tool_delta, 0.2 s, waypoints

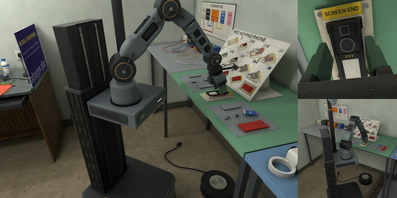R 360 498 999, 33 94 7, 22 0 -98, 52. Base. Camera 540, -3 48 88, 100 6 0

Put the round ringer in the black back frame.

R502502491
